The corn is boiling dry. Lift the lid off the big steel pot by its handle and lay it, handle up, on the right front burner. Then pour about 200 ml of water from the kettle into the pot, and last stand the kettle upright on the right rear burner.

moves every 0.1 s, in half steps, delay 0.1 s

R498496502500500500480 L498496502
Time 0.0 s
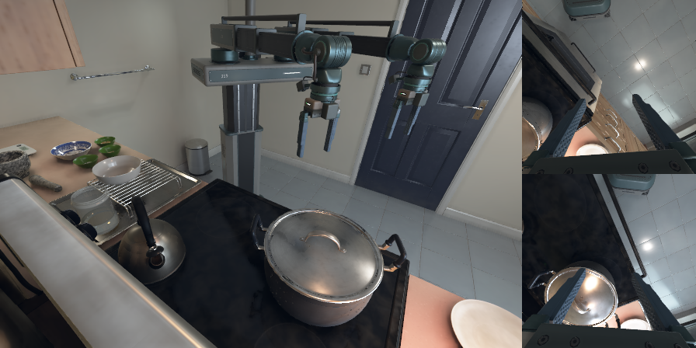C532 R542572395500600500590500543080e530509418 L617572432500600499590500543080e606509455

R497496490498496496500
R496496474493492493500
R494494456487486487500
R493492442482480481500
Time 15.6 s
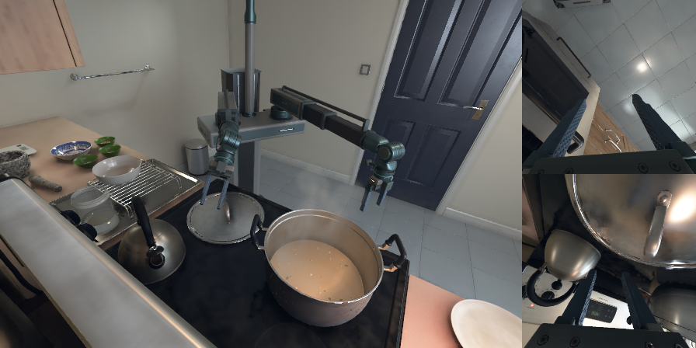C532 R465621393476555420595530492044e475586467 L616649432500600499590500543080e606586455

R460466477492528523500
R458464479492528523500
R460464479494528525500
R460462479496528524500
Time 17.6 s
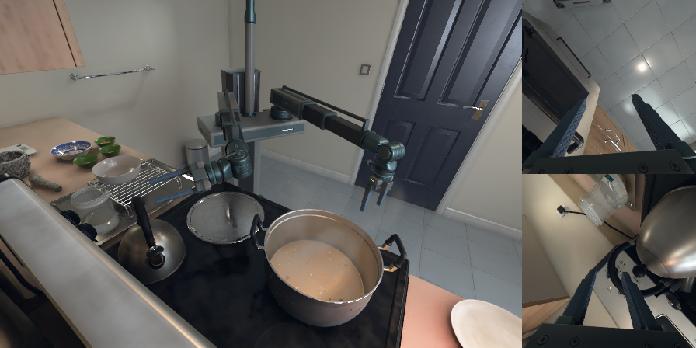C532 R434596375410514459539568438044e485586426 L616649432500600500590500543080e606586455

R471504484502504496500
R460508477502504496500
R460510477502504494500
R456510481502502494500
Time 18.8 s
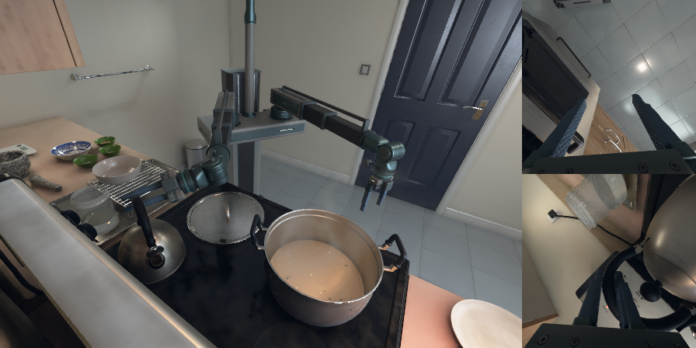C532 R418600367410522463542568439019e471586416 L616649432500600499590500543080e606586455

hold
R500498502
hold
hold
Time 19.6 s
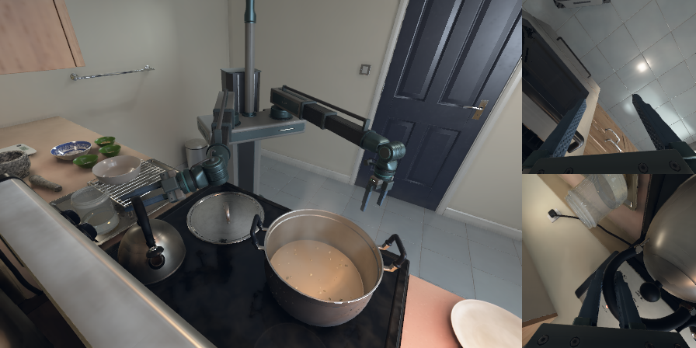C532 R418599367410522463541569440019e471584416 L616648431500600500590500543080e606584455

R500452506e500460500 L500454504e500460500
R502442504496500498500e502456500 L500446504e500456500
R502434504e504454500 L500438504e500454500
R502436504e504454500 L500436502e500454498
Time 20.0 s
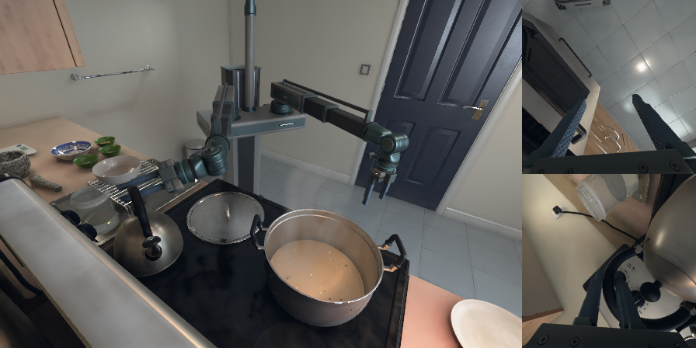C532 R418589367410520463540568439019e472575416 L616638432500600500590500543080e606575455

R500442504498500494500e502456500 L500438502e502456498
R500442502e502454498 L500436502e500454498
R500444504e502456498 L500438504e500456500
R502446504e502456498 L500438504e502456498
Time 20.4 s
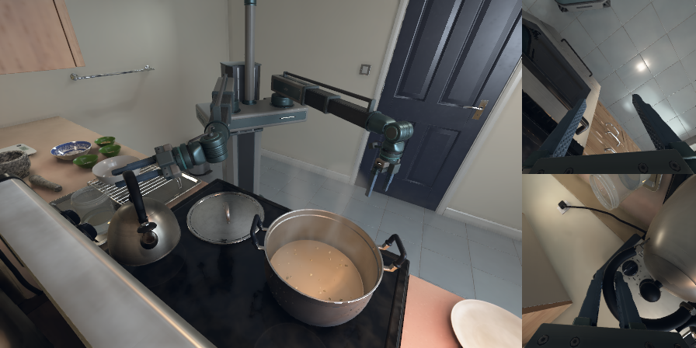C532 R418578367409520462540568439019e472565416 L616628432500600500590500543080e606565455

R502442504e502456498 L500436504e502456498
R502442504e502456498 L502436502e502456498
R500444504e500456498 L502436502e502456498
R500446504e500456498 L500438504e500456498
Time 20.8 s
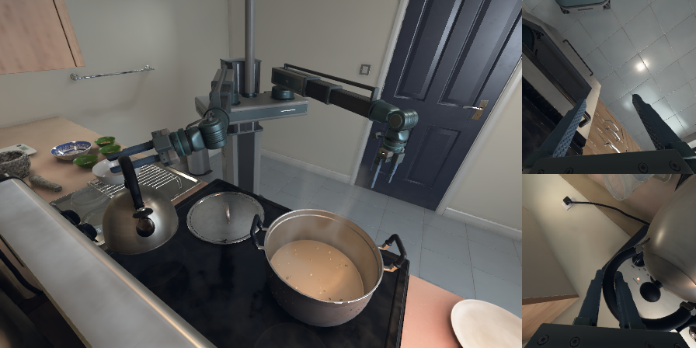C532 R418568367409520462540568439019e472555416 L616618431500600500590500543080e606555455

R500442504e502456498 L500436504e500456500
R500444504e502456498 L500438504e500456498
R502446504e502456498 L500438502e500456498
R502444504e502456498 L500436502e500456498
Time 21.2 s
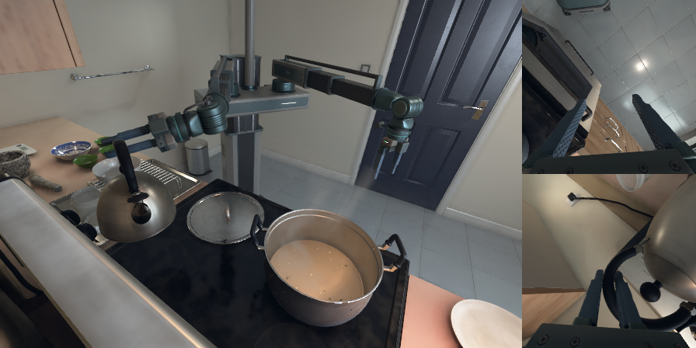C532 R418559367410520462540568439019e472545416 L616608432500600500590500543080e606545455

R502442504e502454498 L500436504e500454498
R500444504e500454498 L500438504e502454500
R500446504e500456498 L500440504e502456498
R500452504e500454498 L500446502e502454498
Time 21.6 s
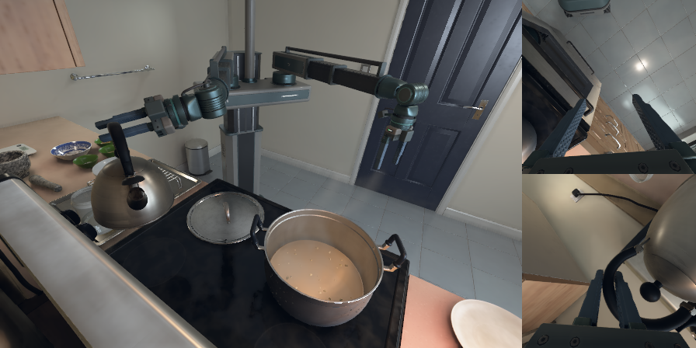C532 R418549367410520462541568439019e472535416 L616598432500600500590500543080e606535455

R500462504e500460498 L500456504e502460498
R500474504e500476498 L500470504e502476498
R502486504
hold
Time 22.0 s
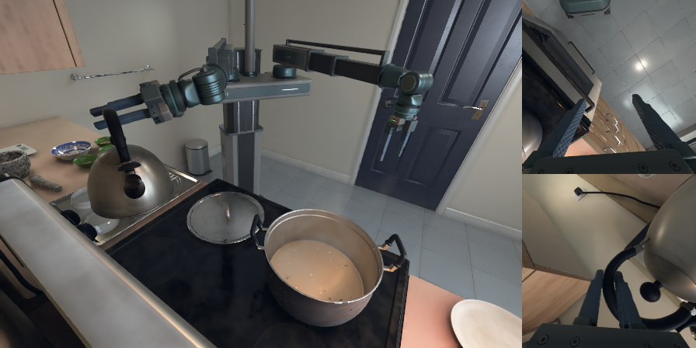C532 R418544367410522463542568439019e471529416 L616592432500600500590500543080e606529455

hold
hold
hold
R520492500498496498500
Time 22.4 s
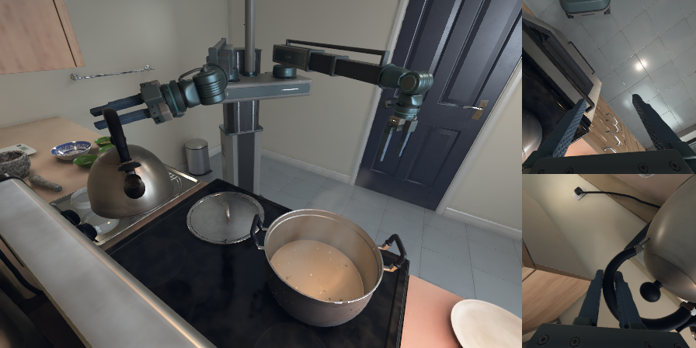C532 R418544367410521463541568439019e471530416 L616593432500600500590500543080e606530455

R542490495498490500500
R571490488500484500500
R593488485502478502500 L502496504
R603486482502476504500
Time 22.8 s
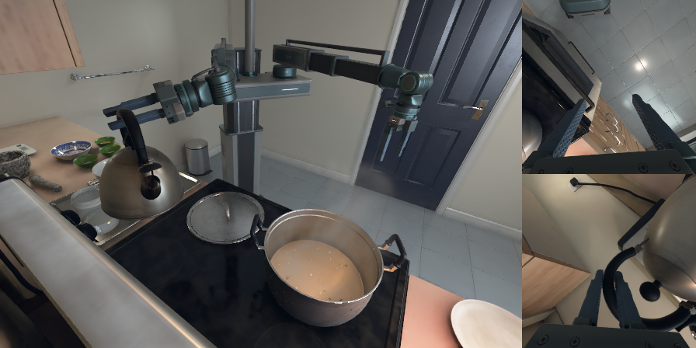C532 R432543364414520453546570445019e481530418 L616593432500600500590500543080e606530455

R603484482502476506500
R603484482502478506500
R603486482505478508500
R603486480505478508500
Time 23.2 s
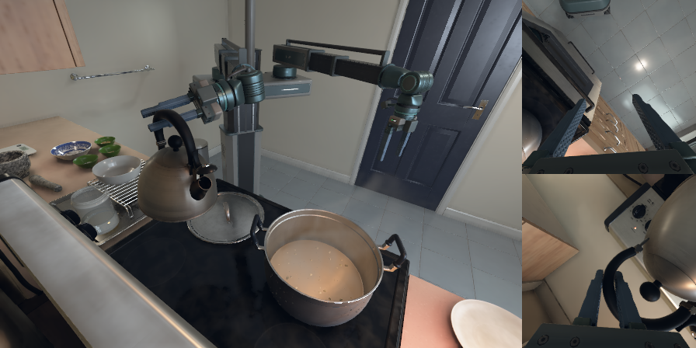C532 R454541359422517440550575456019e495530422 L616593432500600500590500543080e606530455

R601486482505478510500
R603484482505478510500
R601484482505480512500
R601484480507480513500
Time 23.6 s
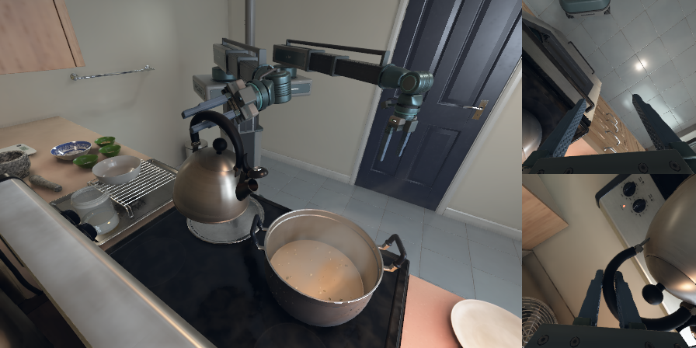C532 R475539355431514429549581468019e509530423 L616593432500600500590500543080e606530455

R603484480509480515500
R599482482509482517500
R593482485510484519500
R587480485510486521500
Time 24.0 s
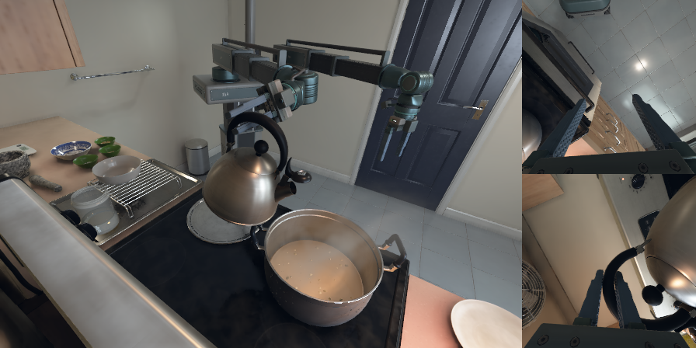C532 R496537350439510422541589480019e523530422 L617593432500600500590500543080e606530455

R579478486510488523500
R567478487508490525500
R555476490508494525500
R540480493506496522500
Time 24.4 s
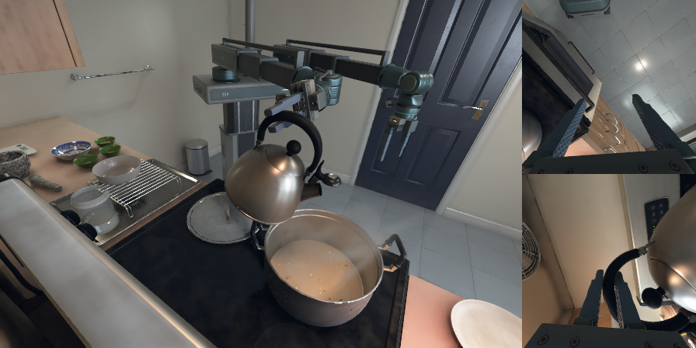C532 R511533347443505418525596489018e534530420 L617593432500600500590500543080e606530455

R526482496505498516500
R510488501503500508500
hold
R498492504500500502500
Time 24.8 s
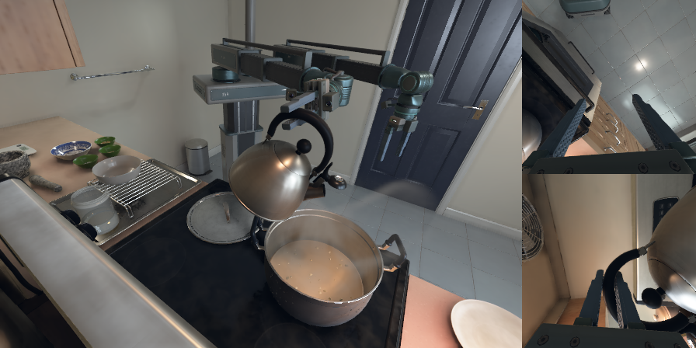C532 R515532346443503418517598491018e537530420 L617593432500600500590500543080e606530455

hold
hold
R498494502502500500500
hold
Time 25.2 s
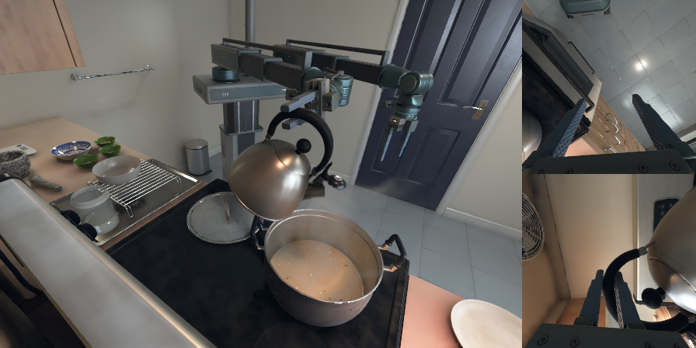C532 R515532346443503418517598492018e537530420 L617593432500600500590500543080e606530455

R498494504
hold
hold
hold
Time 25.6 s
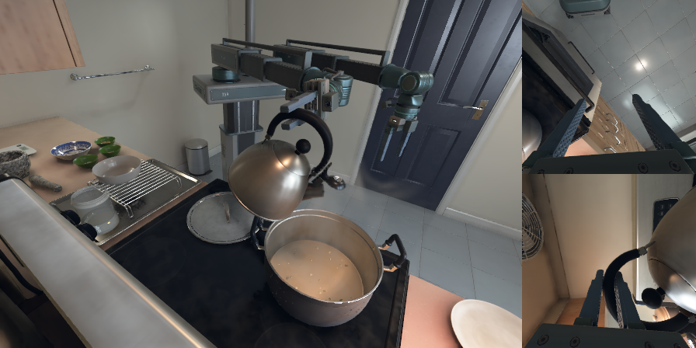C532 R515532346443503418517598492018e537530420 L617593432500600500590500543080e606530455

hold
R504490502502500506500
R510486499503500510500
R514482499503498512500
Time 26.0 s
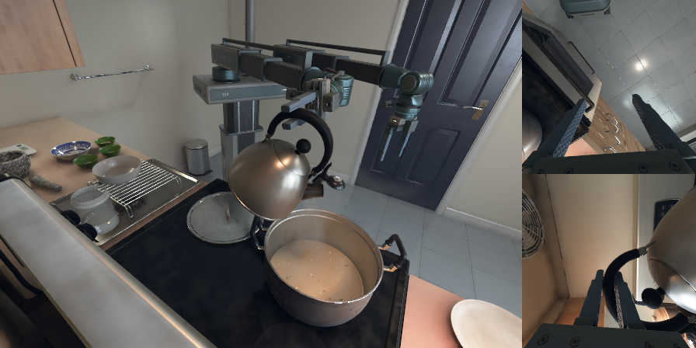C532 R516531345443502418513599493018e538530419 L617593432500600500590500543080e606530455

R516482499503498514500
R514482501503498514500
R514482501503500512500
R512484499503500512500
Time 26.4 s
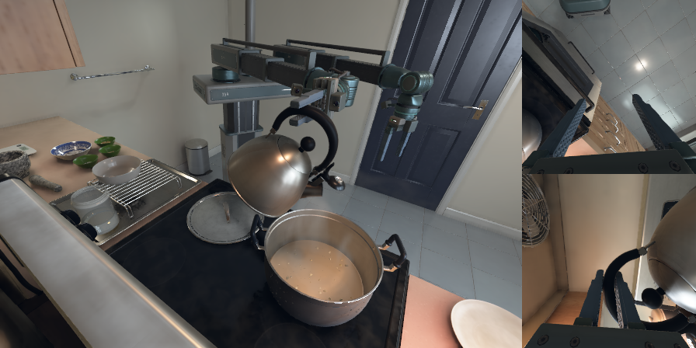C532 R519529345444498417504600495018e540530418 L617593432500600500590500543080e606530455

R512486499503498512500
R512484499503498510500
R512484501503498510500
R512484501503500512500
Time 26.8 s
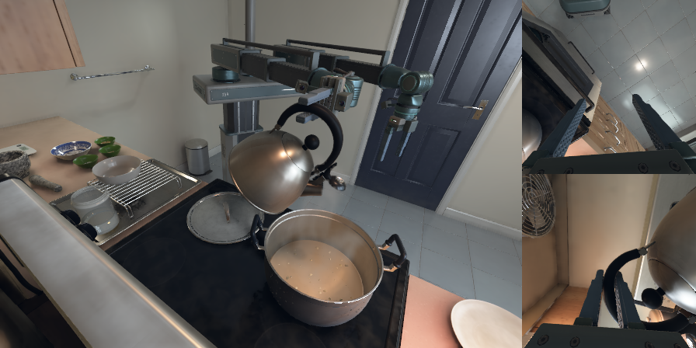C532 R522528344445496416497600497018e542530418 L617593432500600500590500543080e606530455

R510484499503500512500
R510486499503500512500
R510486499503498512500
R512484501503498512500
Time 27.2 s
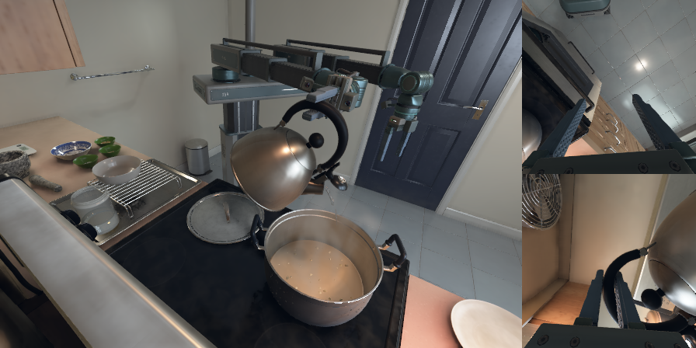C532 R524526343446493416490599499018e544530417 L617593432500600500590500543080e606530455

R512484499503500512500
R512486499503500512500
R512486499503498512500
R512484501503498512500
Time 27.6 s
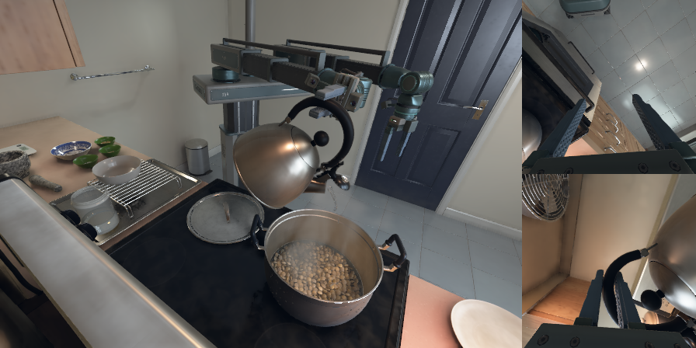C532 R527525342447491416483599500018e546530417 L617593432500600500590500543080e606530455

R512484501503500514500
R512486499503500514500
R512486499503498512500
R512486499503498512500
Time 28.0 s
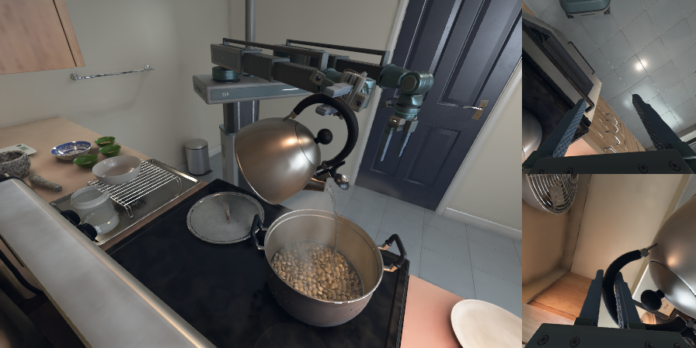C532 R530523341448489415475597502018e548530416 L617593432500600500590500543080e606530455

R512486499503498512500
R510488501503500512500
R506488502503500508500
R502490502502500506500
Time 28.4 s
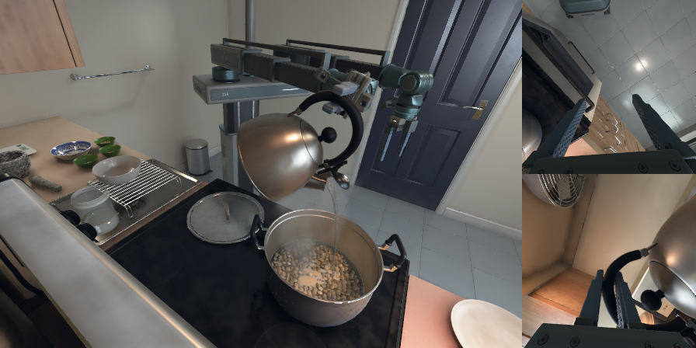C532 R532522341449487415470595504018e549530416 L617593432500600500590500543080e606530455

hold
hold
R498492504500500504500
hold
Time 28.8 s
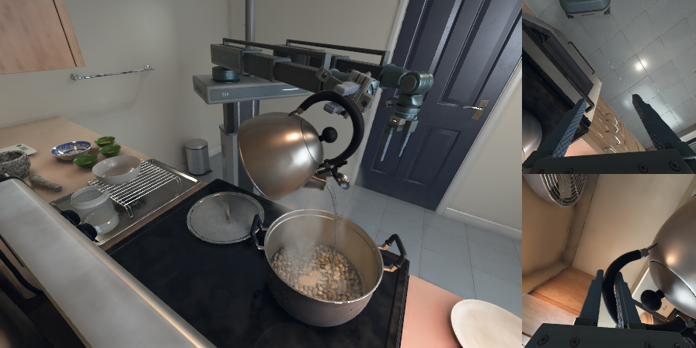C532 R532522341450487415470595504018e549530416 L617593432500600500590500543080e606530455

hold
hold
hold
hold
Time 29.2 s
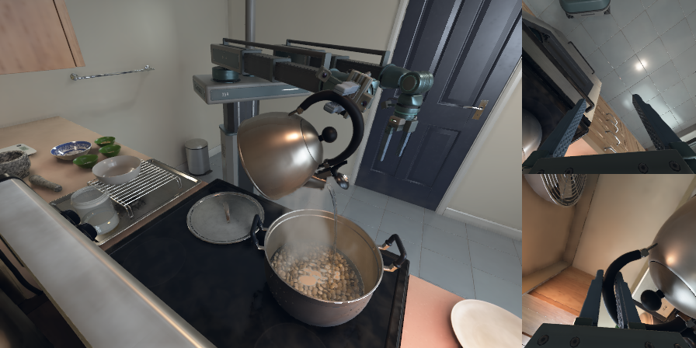C532 R532522341450487415469595504018e549530416 L617593432500600500590500543080e606530455

hold
hold
hold
hold
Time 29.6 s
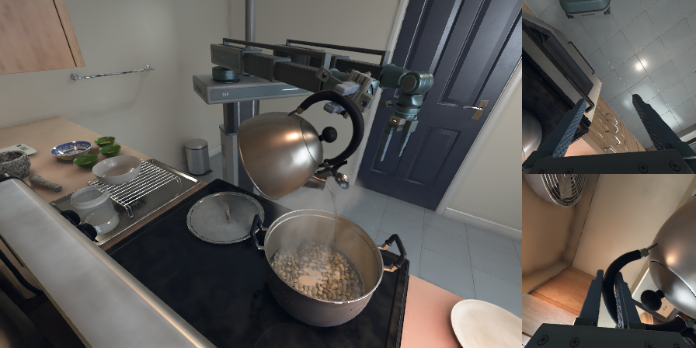C532 R532522341450487415469595504018e549530416 L617593432500600500590500543080e606530455

hold
hold
hold
hold
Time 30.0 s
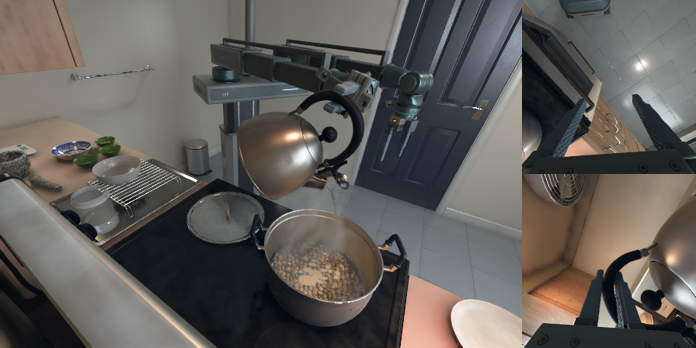C532 R532522341450487415469595504018e549530416 L617593432500600500590500543080e606530455

hold
hold
hold
hold
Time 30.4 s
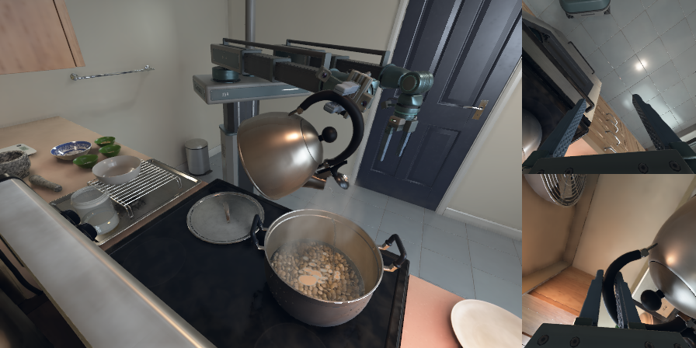C532 R532522341450487415469595504018e549530416 L617593432500600500590500543080e606530455

hold
hold
hold
hold
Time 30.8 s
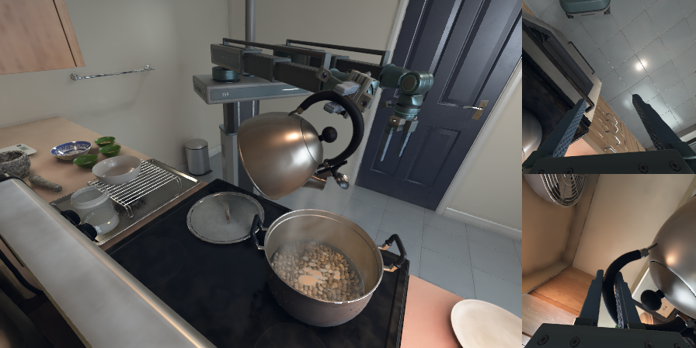C532 R532522341450487415469595504018e549530416 L617593432500600500590500543080e606530455

hold
hold
R502490502500500506500
R506488502503500510500
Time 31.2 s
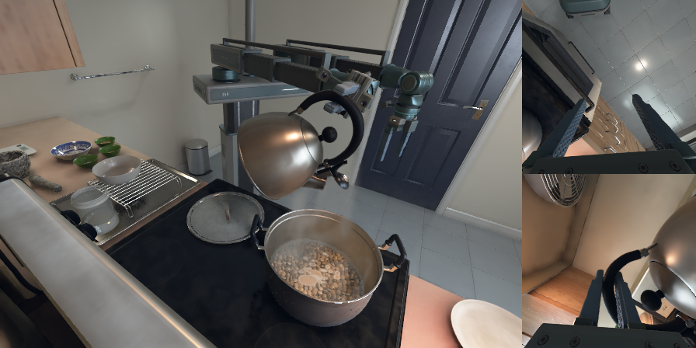C532 R532522341450487415469595504018e549530416 L617593432500600500590500543080e606530455

R508486501503500510500
R508486501503500510500
R508486499503502510500
R508486499503502512500
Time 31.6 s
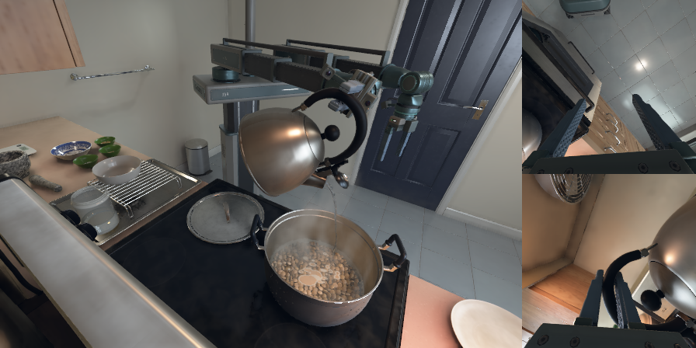C532 R534521340450485415464593505018e551530415 L617593432500600500590500543080e606530455

R508486501503500512500
R508486501503500512500
R508486501503500512500
R508486499503500510500
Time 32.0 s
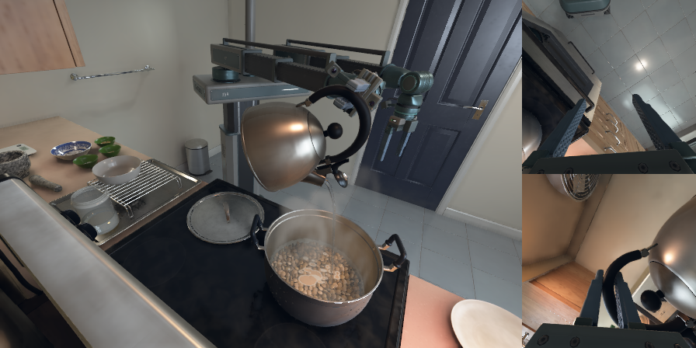C532 R536520340451483415458590507018e553530414 L617593432500600500590500543080e606530455

R508486499503500510500
R508486501503500512500
R506486502503500510500
R504488502501500508500
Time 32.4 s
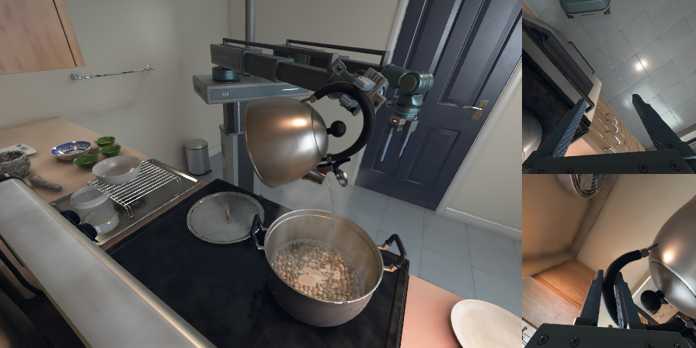C532 R538519339451482415453588508018e554530414 L617593432500600500590500543080e606530455

hold
hold
hold
hold
